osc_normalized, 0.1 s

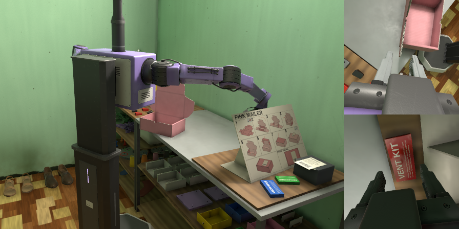R 502 -576 89, 0 0 -100, -44 -90 0, 72. L 519 193 226, 0 -57 -82, -100 0 0, 36. Base. Camera -1010 -976 649, 81 51 -30, 54 -84 4

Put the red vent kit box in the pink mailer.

[0.003, -0.006, -0.100, 0.000, 0.000, 0.000, -0.53, 0.000, 0.000, 0.000, 0.000, 0.000, 0.000, 0.23, 0.000, 0.000, 0.000]
